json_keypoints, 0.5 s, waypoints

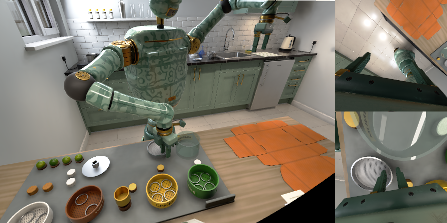R 393 -255 857, 0 0 -100, 100 0 0, 26. L 424 392 1232, 0 0 -100, 0 -100 0, 110. Base. Camera 781 -557 1366, -66 55 -51, 64 77 -2
{"right": {"points": [392.3, -255.1, 976.6, 369.8, -254.8, 856.5, 415.8, -255.0, 856.7]}, "left": {"points": [423.8, 392.0, 1351.8, 424.1, 327.3, 1231.6, 424.0, 457.3, 1232.1]}, "base": [0.0, 0.0, 0.000]}

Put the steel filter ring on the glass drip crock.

{"right": {"points": [392.5, -255.1, 976.9, 383.3, -254.7, 856.8, 403.3, -254.8, 856.9]}, "left": {"points": [423.8, 392.2, 1351.8, 424.0, 327.5, 1231.6, 423.9, 457.5, 1231.9]}, "base": [0.0, 0.1, 0.000]}
